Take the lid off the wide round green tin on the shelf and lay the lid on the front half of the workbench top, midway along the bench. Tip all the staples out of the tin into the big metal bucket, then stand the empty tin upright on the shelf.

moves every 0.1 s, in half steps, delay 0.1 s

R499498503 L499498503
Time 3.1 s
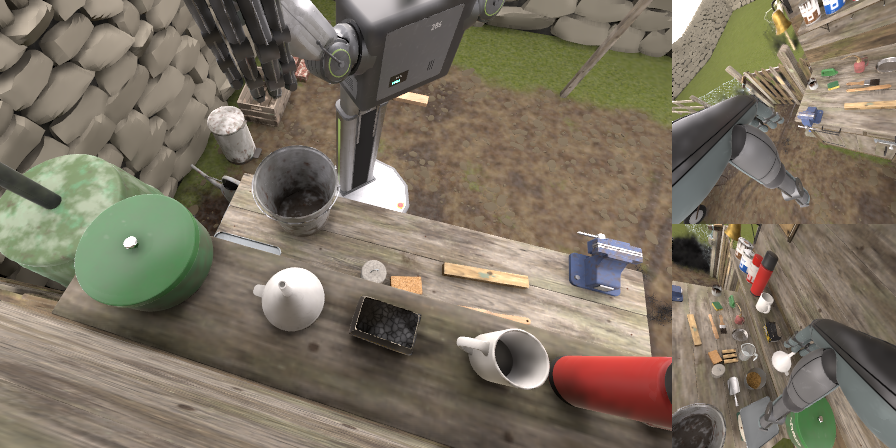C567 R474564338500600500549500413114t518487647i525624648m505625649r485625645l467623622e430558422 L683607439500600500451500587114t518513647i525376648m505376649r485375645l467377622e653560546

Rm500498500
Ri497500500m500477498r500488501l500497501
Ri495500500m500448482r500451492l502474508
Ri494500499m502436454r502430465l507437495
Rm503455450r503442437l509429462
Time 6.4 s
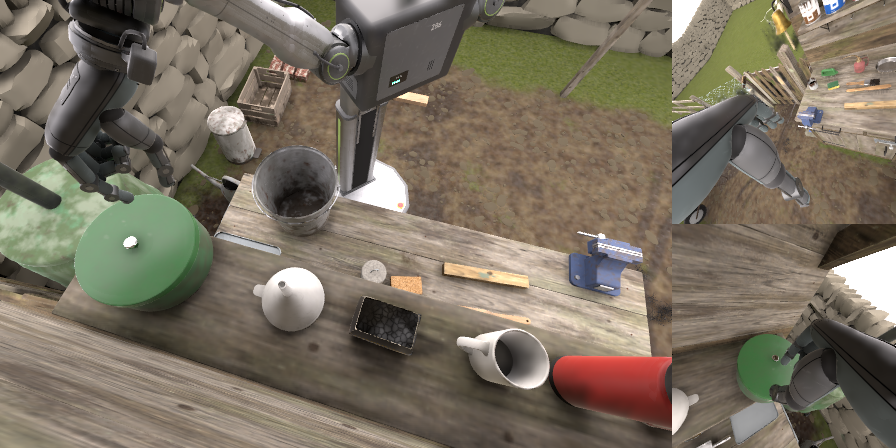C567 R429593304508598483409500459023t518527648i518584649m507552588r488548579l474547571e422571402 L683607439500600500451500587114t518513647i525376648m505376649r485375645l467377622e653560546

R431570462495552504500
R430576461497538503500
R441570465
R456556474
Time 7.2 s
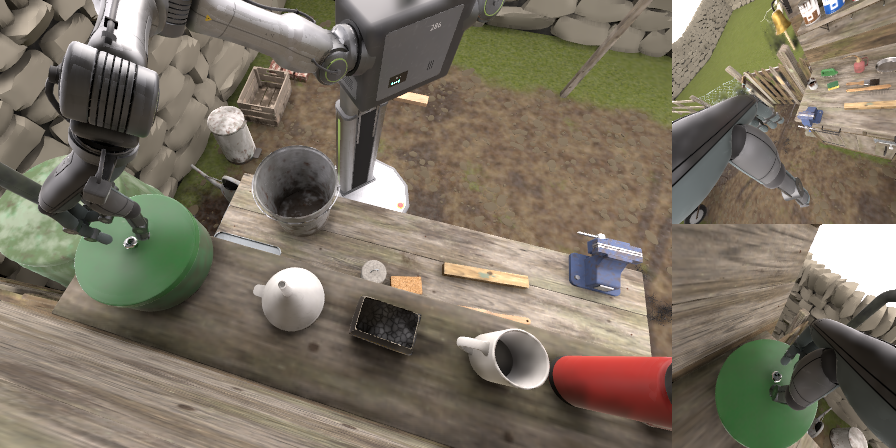C567 R413611293501598480401499487023t518527648i518584649m507552588r488548579l474547571e422578391 L682607439500600500451500587114t518513647i525376648m505376649r485375645l467377622e653560546

hold
hold
R499498503
Rt500503500i499499500
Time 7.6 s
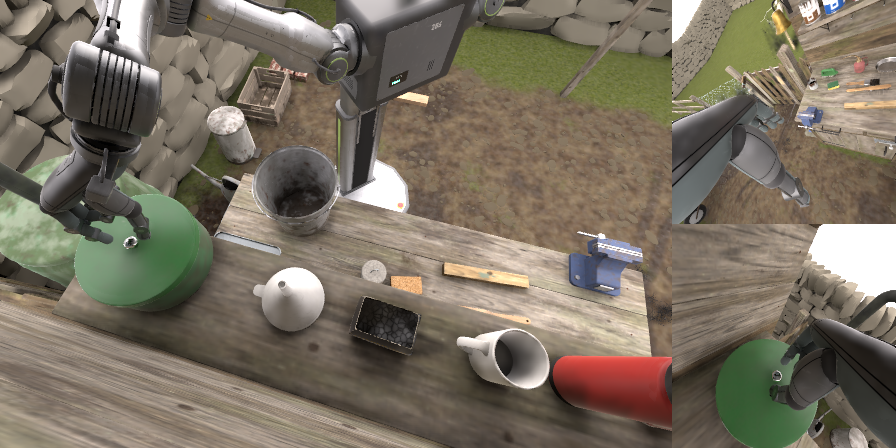C567 R413611294501598479401498487023t518527648i518584649m507552588r488548579l474547571e422578391 L683607439500600500451500587114t518513647i525376648m505376649r485375645l467377622e653560546

R499500503t500504499i500498499l501500499
R497504503t501509498i501492498m500500499r500500499l501500498
R496508502498500501500t500501500i500498500m500501500r499500500l501500500
R495510502t500505499i500496499m500500499r500500499l500500499
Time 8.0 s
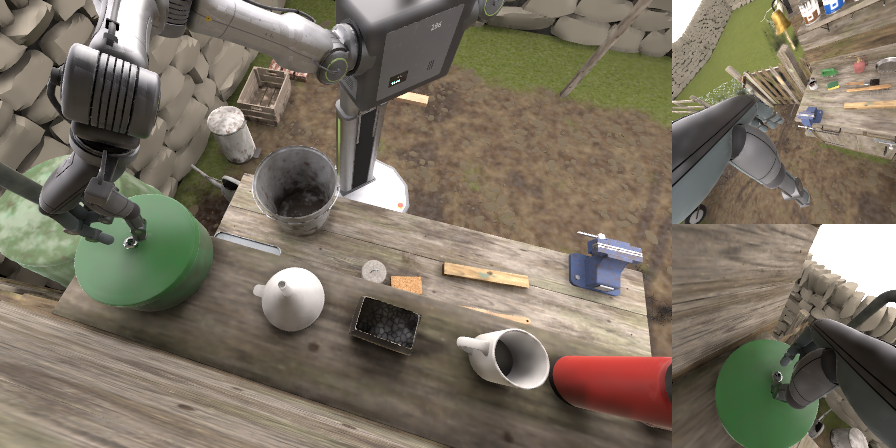C567 R413612293501598479401498487014t518533647i519579648m507552588r488548578l475547570e422578391 L683607439500600500451500587114t518513647i525376648m505376649r485375645l467377622e653560546

R494510501t501511498i501489498m500500497r500500497l500500497
R495510502t500498501i500502501m500500501r500500501l500500501
R496512502
R499512503r500500502l500500502
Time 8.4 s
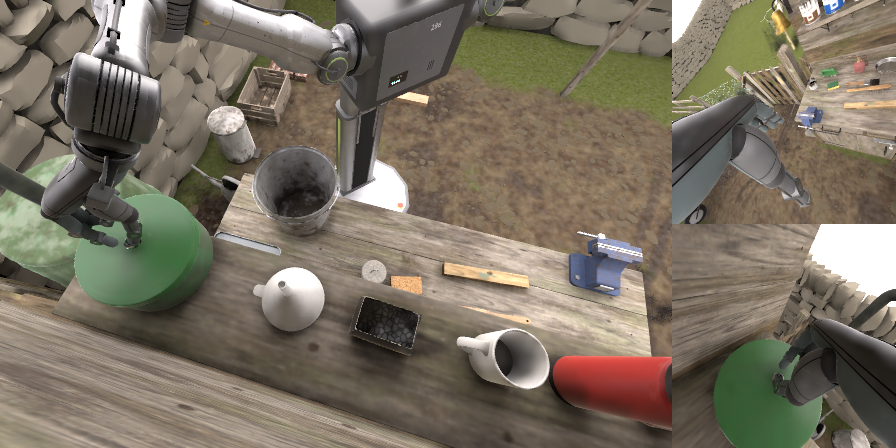C567 R412614293501598479401498487010t518536647i519576649m508552587r488548578l475546570e420580390 L682607439500600500451500587114t518513647i525376648m505376649r485375645l467377622e653560546

R500512504i499502500
R500512504t500499500
R500512504
R500512504
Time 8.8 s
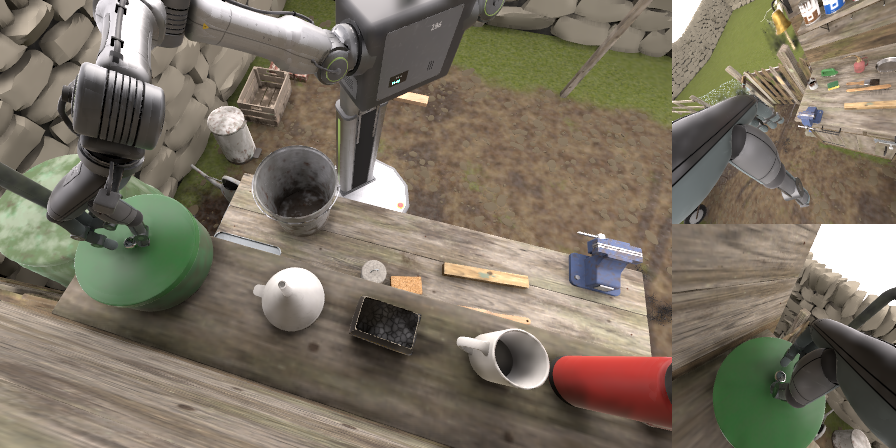C567 R412616292501598479401498487018t518531648i518580649m508552589r488548579l474547571e418583390 L683607439500600500451500587114t518513647i525376648m505376649r485375645l467377622e653560546

R500498504
hold
hold
Rt499499500
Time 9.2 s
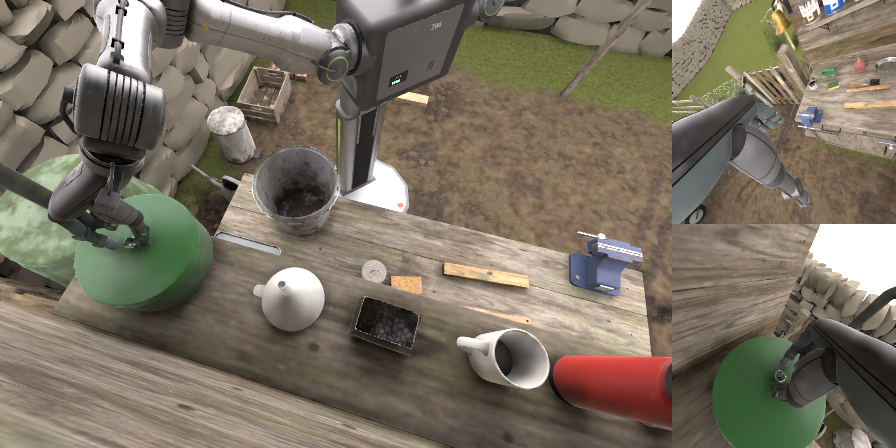C567 R412616293501598479401498487018t518531648i518580649m508552589r488548579l474547571e418583390 L683607439500600500451500587114t518513647i525376648m505376649r485375645l467377622e653560546

R502498504t499499500
hold
Rt499500500
Rt500504500i500496500
R502500504t500505500i500495500
R500502504t500505500i500495500
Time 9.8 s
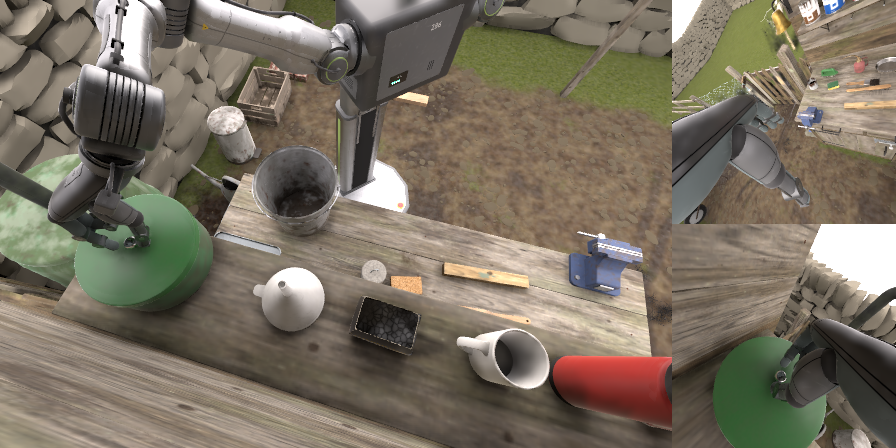C567 R412616292501598479401498487016t518532648i518579649m508552589r488548579l474547571e418583390 L683607439500600500451500587114t518513647i525376648m505376649r485375645l467377622e653560546

R500502504t500506500i500495500
Rt500506500i500495500
Rt500502499i501495500
Ri501494500
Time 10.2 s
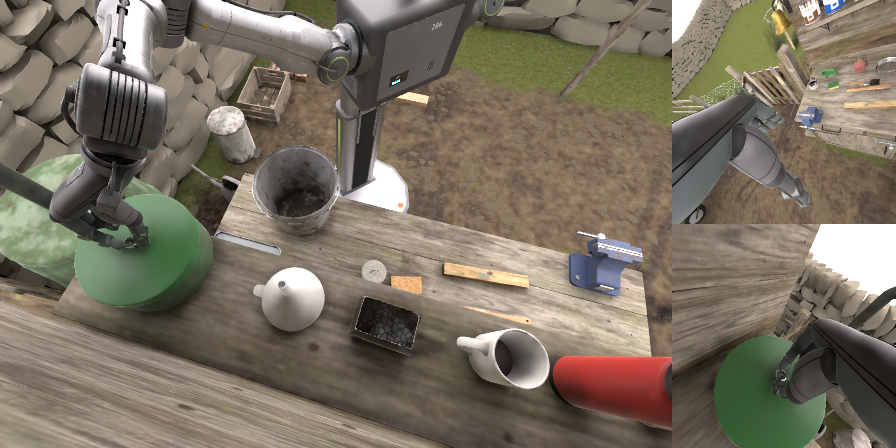C567 R412616293501598479401498487010t518535649i518572649m508552589r488548579l474547571e418583390 L683607439500600500451500587114t518513647i525376648m505376649r485375645l467377622e653560546

Rt499505499i500498499
Rt500511498i500494498m500500498r500500498l501500499
Rt501517496i502491496m500500496r500500496l501500497
Rt501518495i502488496
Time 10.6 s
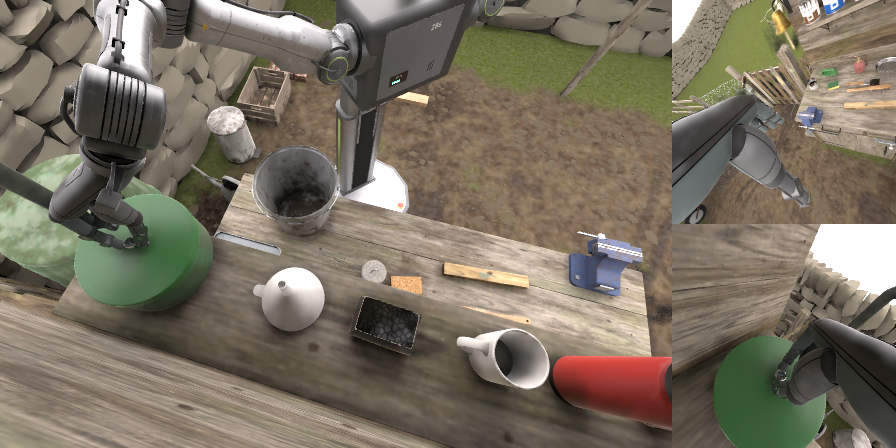C567 R412616293501598479401498487008t518535648i519570649m508552588r488548578l475547570e418583390 L683607439500600500451500587114t518513647i525376648m505376649r485375645l467377622e653560546

Rm500500496r500500496l501501497
Rt501516496m500500496r500500497l501501497
Rm500500496r500500497l501501497
Rm500500496r500501497l500500497
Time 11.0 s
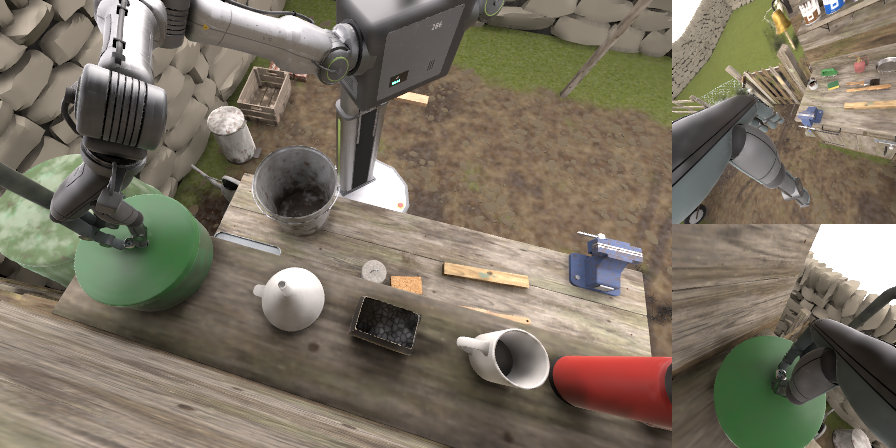C567 R412616293501598479401498487007t519537648i519570649m508552582r488548573l475548566e418583390 L683607439500600500451500587114t518513647i525376648m505376649r485375645l467377622e653560546

hold
R497500503m500500496r500501497l500500497 L499496503
R497490503e502488499 L499488503e499486498
R497472503m500500497r500501497l500501498e502470499 L499470503e499470498
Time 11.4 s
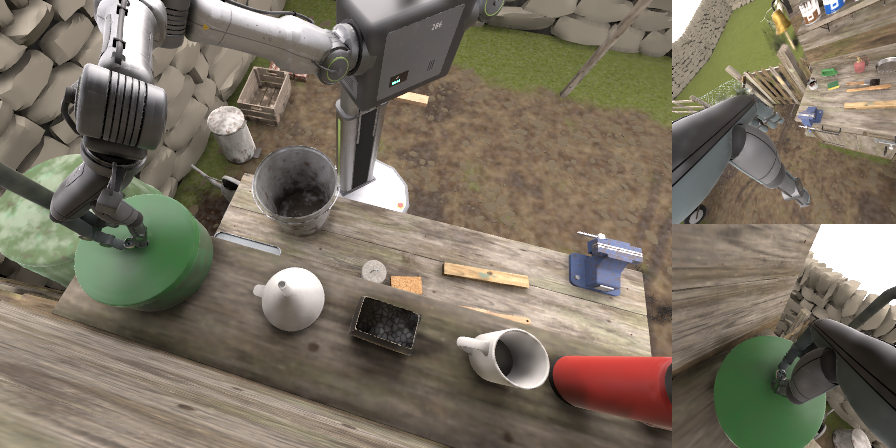C567 R412616293501598479401498487007t519537648i519570649m508553578r489548570l475548563e418583390 L683607439500600500451500587114t518513647i525376648m505376649r485375645l467377622e653560546

R497452503m500501497e504450500 L497452503e498452496
R498436505t501514496i502488496r499501498l500501499e507438501 L500438504e496442495
R500432504t502515496i502487496r499502499l500501499e509434500 L501436506e494438496
R501438506e504438500 L502442505e498442496
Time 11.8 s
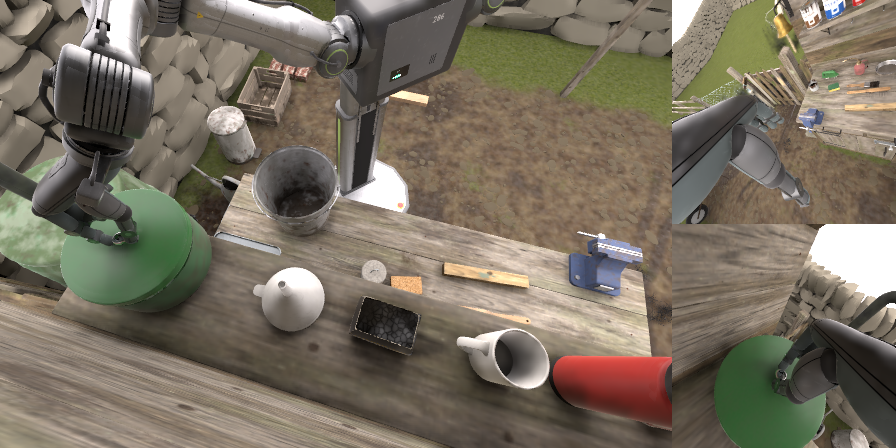C567 R411608292501598479401498487007t518537648i519571649m508554574r488550567l474549561e418575390 L682598439500600500451500587114t518513647i525376648m505376649r485375645l467377622e652551546

R502452505t502514496i502488496r500502499e499452498 L502460505e505450498
Rt501515496i502487496 L502478504
Ri502486495
hold
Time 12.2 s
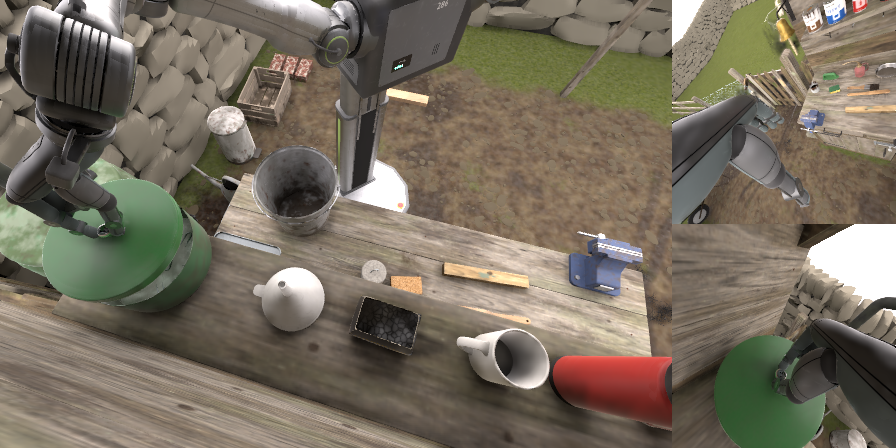C567 R412602293501598479401498487007t518537648i519571649m508554574r488551566l474549560e418569390 L683593439500600500451500587114t518513647i525376648m505376649r485375645l467377622e653546546

R500496504t502514496
hold
hold
R520492511500494500500
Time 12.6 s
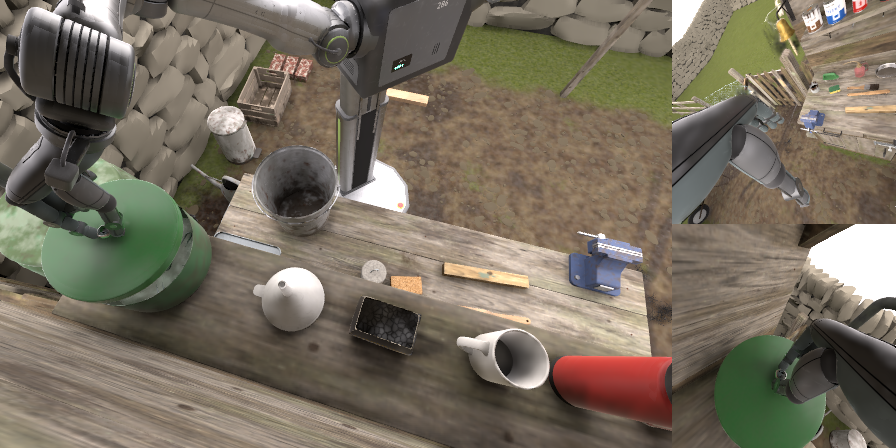C567 R412603292501598479401498487007t518537648i519571649m508554574r488552566l474549560e417569390 L682593439500600500451500587114t518513647i525376648m505376649r485375645l467377622e653545546

R545490518500488500500
R583486531500476500500
R615482544500466500500 L502500505
R641480558500456500500
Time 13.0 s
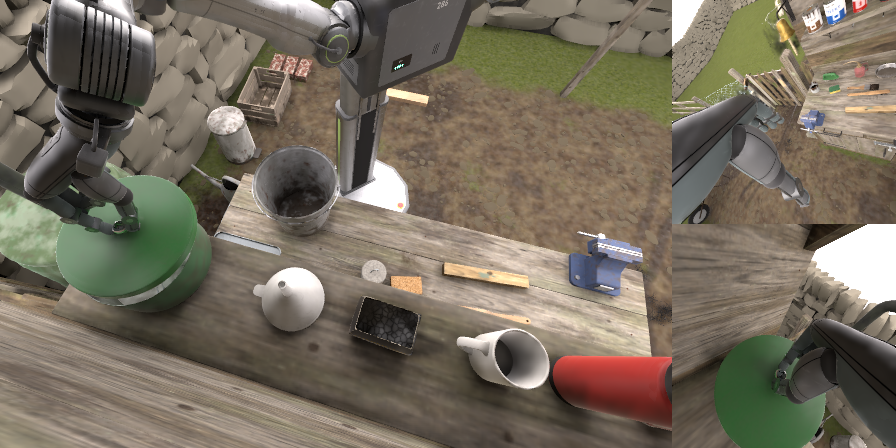C567 R422601295503598479403498476007t519537648i519571649m508554574r488552566l474549560e416569392 L682593439500600500451500587114t518513647i525376648m505376649r485375645l467377622e653545546

R654482568497450499500
R660488576495446498500
R660496581494442496500
R655506581490440493500
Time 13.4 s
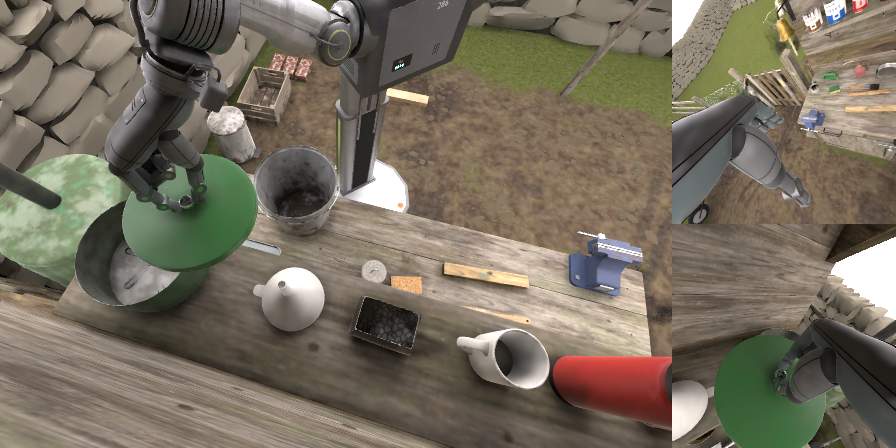C567 R444599305507597478411496454007t519537648i519571649m508554574r488552566l474549560e415568396 L683593439500600500451500587114t518513647i525376648m505376649r485375645l467377622e653545546

R650516578490438493500
R645528572492438491500
R640538565491438489500
R636552556493436488500
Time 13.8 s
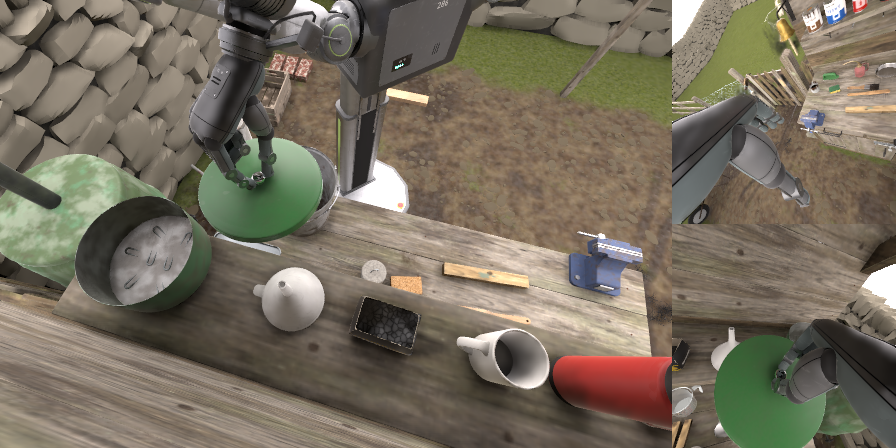C567 R469602316517596477432495427007t519537648i519571649m508554574r488552566l474549560e411571398 L683593439500600500451500587114t518513647i525376648m505376649r485375645l467377622e653545546

R634564546492436486500
R628574533494438487500e487600421
R623580522494440487500e495580434
R608574516494446487500e498568440
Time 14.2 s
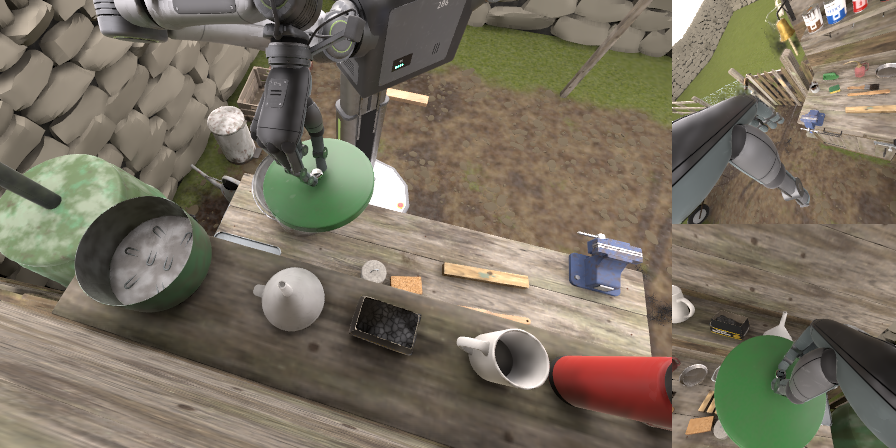C567 R491613323530593481460494409007t519537648i519571649m508554574r488552566l474549560e407584389 L683593439500600500451500587114t518513647i525376648m505376649r485375645l467377622e653545546

R591564515495454489500e504588430
R581554515497460488500
R575550511498464490500
R572548506496466491500
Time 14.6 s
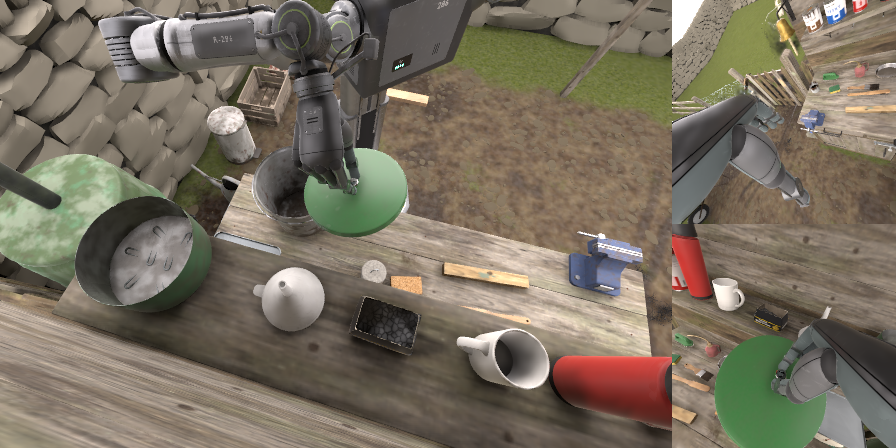C567 R508625326540591489487494401007t519537648i519571649m508554574r488552566l474549560e408601376 L683593439500600500451500587114t518513647i525376648m505376649r485375645l467377622e653545546

R572546501497468493500
R574544500497468493500
R576542499498468495500
R577540497496470495500
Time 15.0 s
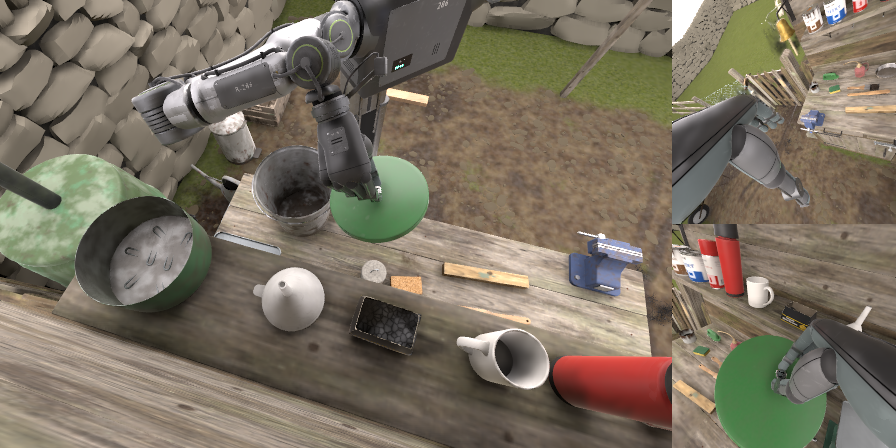C567 R518631325545589494502492400007t519537648i519571649m508554574r488552566l474549560e413618363 L683593439500600500451500587114t518513647i525376648m505376649r485375645l467377622e653545546

R578540494496472495500
R580540493497474497500
R583540490497476497500
R588540488497476499500
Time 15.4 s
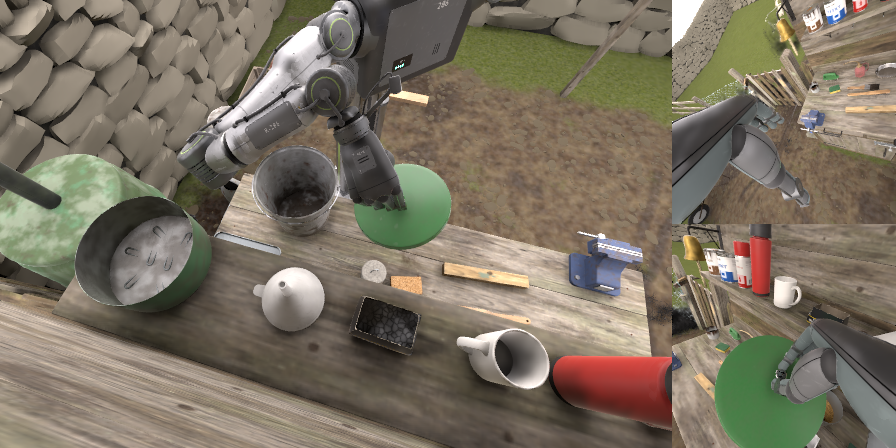C567 R531638324547588500518490402007t519537648i519571649m508554574r488552566l474549560e427640350 L683593439500600500451500587114t518513647i525376648m505376649r485375645l467377622e653546546

R592540486496476500500
R598540485496476500500
R603542486496478500500
R609544485496478500500
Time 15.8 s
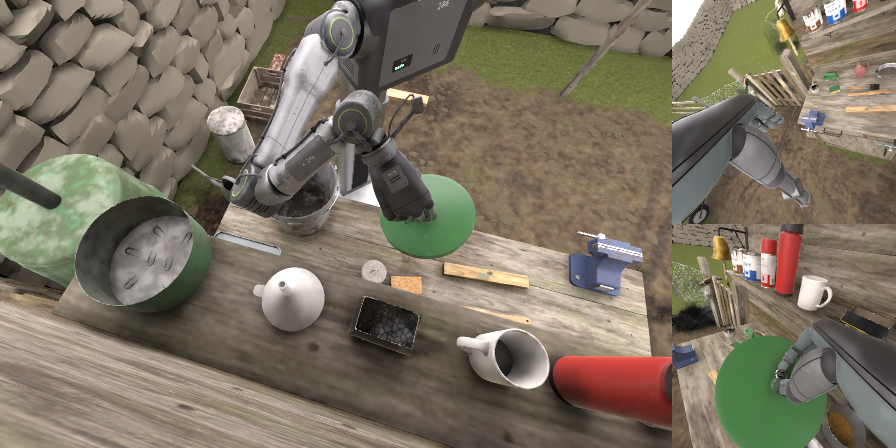C567 R546645321547588505532489406007t519537648i519571649m508554574r488552566l474549560e449660342 L683593439500600500451500587114t518513647i525376648m505376649r485375645l467377622e653545546

R614548485495478502500
R619552487493480505500
R624558489494480507500
R628566494494482507500
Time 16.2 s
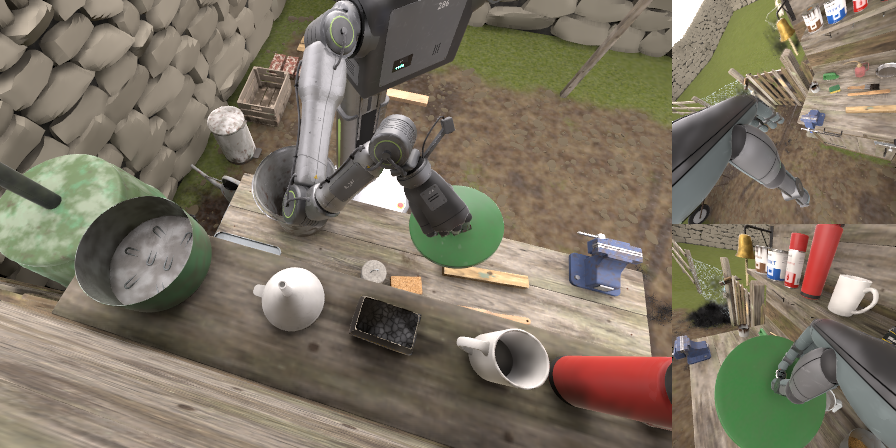C567 R565654319545589509543487411007t519537648i519571649m508554574r488552566l474549560e477678340 L683593439500600500451500587114t518513647i525376648m505376649r485375645l467377622e653546546

R630574498493482510500
R627590510492484512500
R620608524491486515500
R599630542490490517500
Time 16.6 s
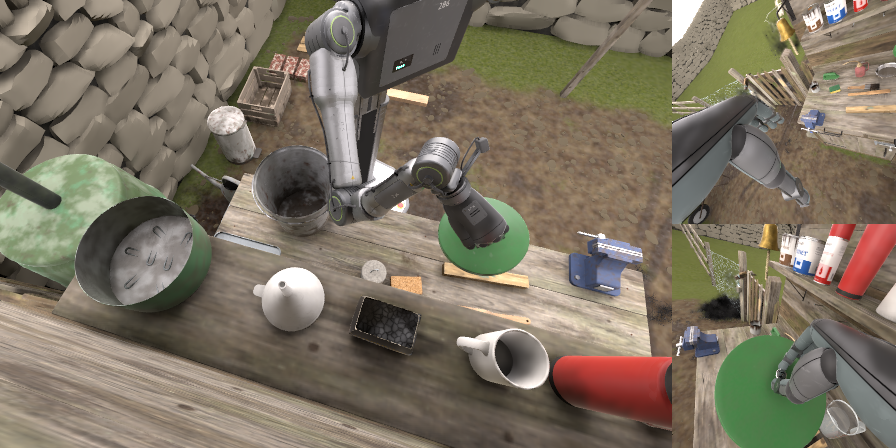C567 R586667318538592511553488416007t519537648i519571649m508554574r488552566l474549560e506691348 L683593439500600500451500587114t518513647i525376648m505376649r485375645l467377622e653546546

R575644557491492519500
R543654568494494520500
R515656574495496519500
R485658576498496516500
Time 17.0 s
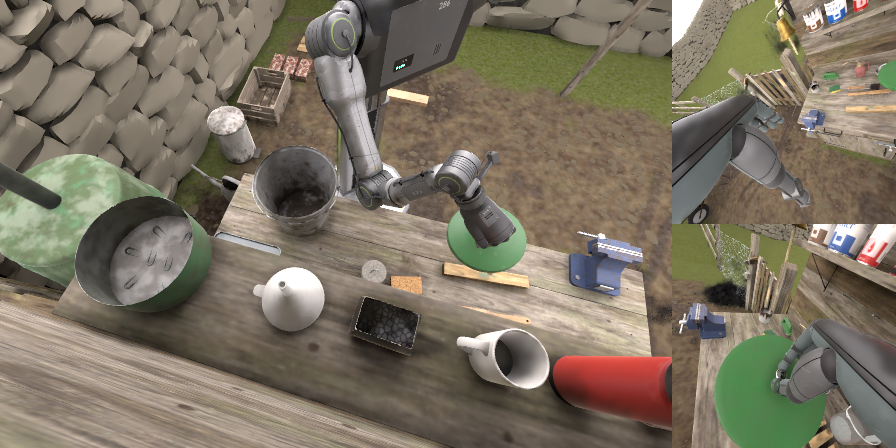C567 R598690327528596509559490420007t519537648i519571649m508554574r488552566l474549560e527708370 L683593439500600500451500587114t518513647i525376648m505376649r485375645l467377622e653546547

R464656572499496513500
R446656567502496510500
R434654564503496507500
R426652561502496505500
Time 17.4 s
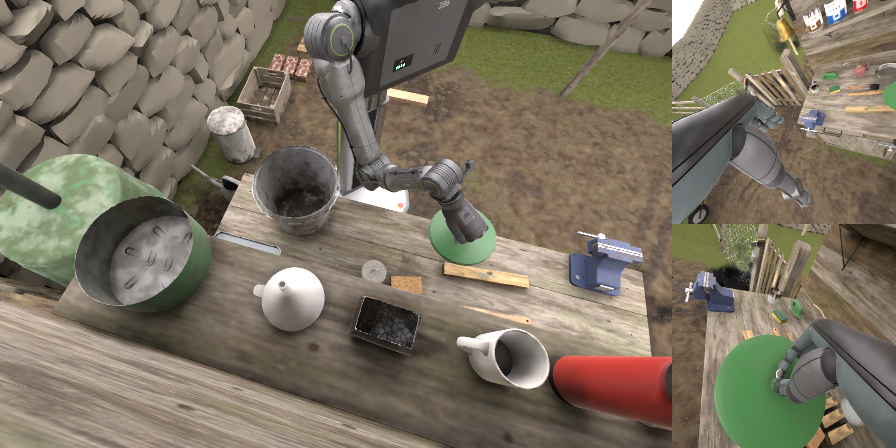C567 R593716339520597509561495421007t519537648i519571649m508554574r488552566l474549560e528723397 L683593439500600500451500587114t518513647i525376648m505376649r485375645l467377622e653545546

R423650558502496505500
R420650552503496503500
R421650548
R435642537503498501500
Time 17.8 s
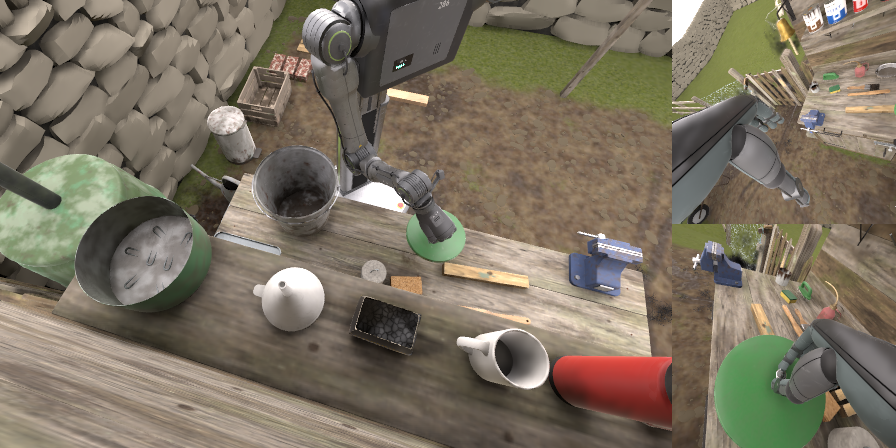C567 R579744349518598511563498423007t519537648i519571649m508554574r488552566l474549560e513735423 L683593439500600500451500587114t518513647i525376648m505376649r485375645l467377622e653545546

R454626524
R477598512
R489572505
R496542502
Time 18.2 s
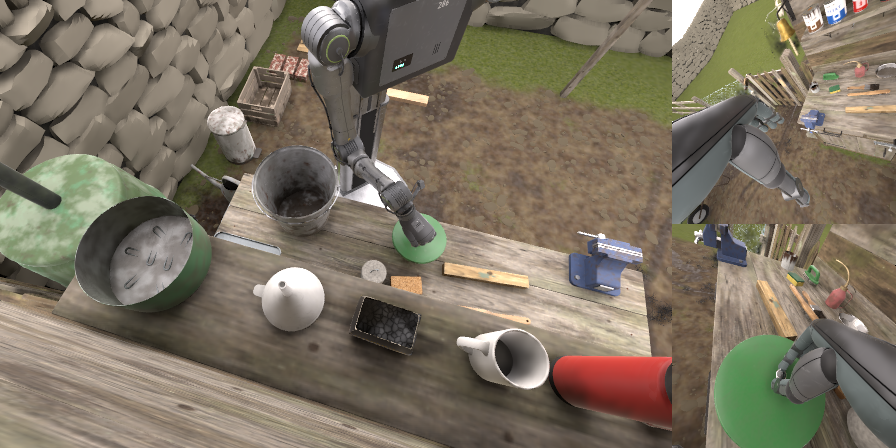C567 R574761352517598512563499423007t519537648i519571649m508554574r488552566l474549560e506737431 L683593439500600500451500587114t518513647i525376648m505376649r485375645l467377622e653545546

hold
hold
hold
hold
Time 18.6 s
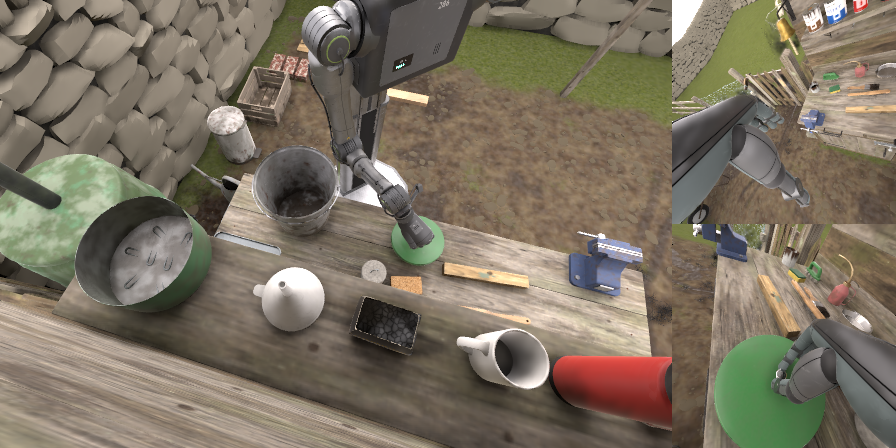C567 R574765352517598512563498423007t519537648i519571649m508554574r488552566l474549560e505738433 L683593439500600500451500587114t518513647i525376648m505376649r485375645l467377622e653545546

hold
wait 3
R496496502
hold
hold
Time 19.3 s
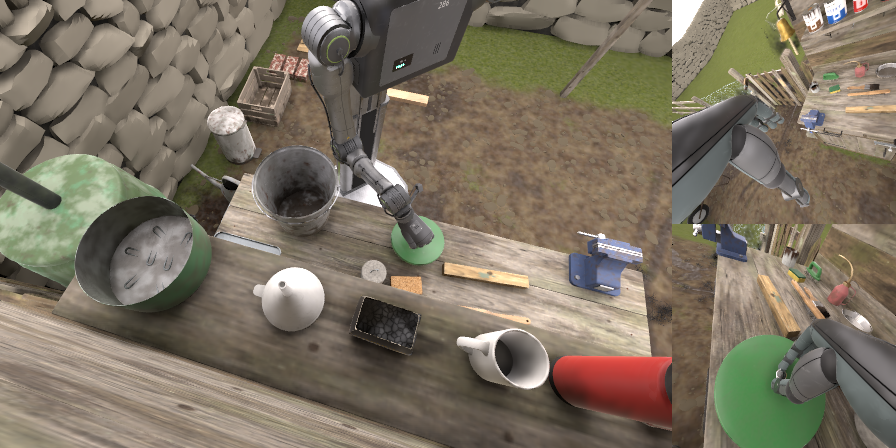C567 R574765352517598512563498423007t519537648i519571649m508554574r488552566l474549560e505738433 L683593439500600500451500587114t518513647i525376648m505376649r485375645l467377622e653545546

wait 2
R497502499
R497508499
R498512501
R496512502
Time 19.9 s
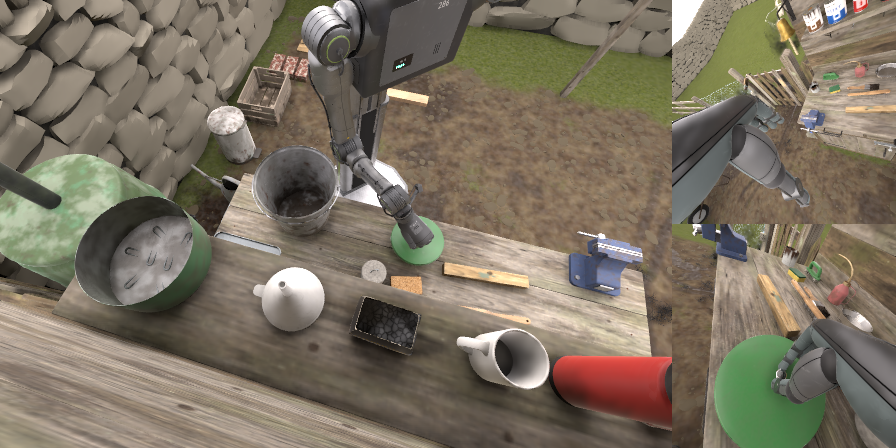C567 R574766352517598512563499423007t519537648i519571649m508554574r488552566l474549560e505738433 L683593439500600500451500587114t518513647i525376648m505376649r485375645l467377622e653545546

R496512502
R498512501
R498514501
R498514501
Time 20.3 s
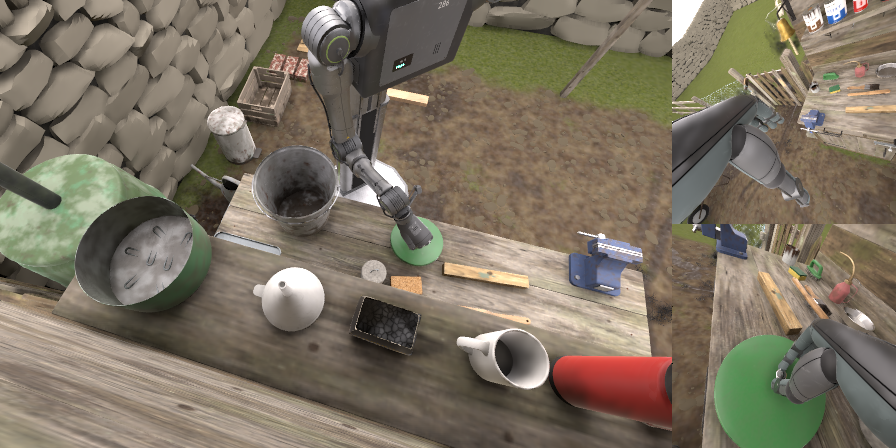C567 R574768352517598512563498423007t519537648i519571649m508554574r488552566l474549560e505738434 L683593439500600500451500587114t518513647i525376648m505376649r485375645l467377622e653545546

R496514502
R496498502
hold
hold
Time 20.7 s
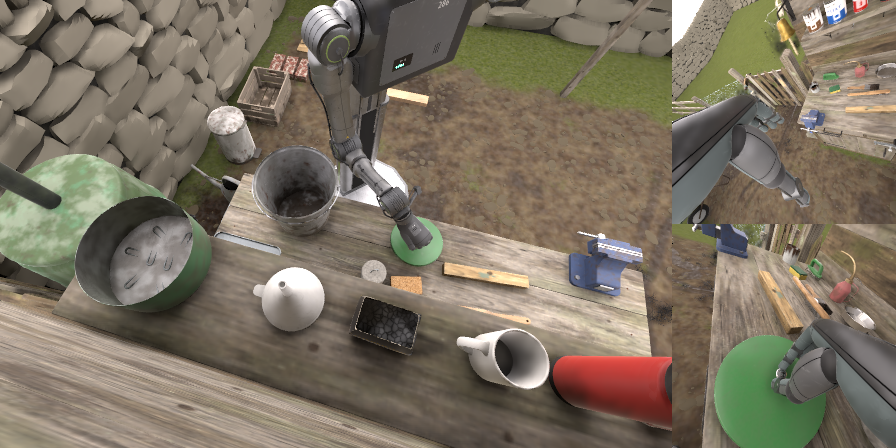C567 R574769352517598512563499423007t519538648i519571649m508554574r488552566l474549560e505738434 L683593440500600500451500587114t518513647i525376648m505376649r485375645l467377622e653545546

hold
hold
hold
R498496501t501511497i502489497
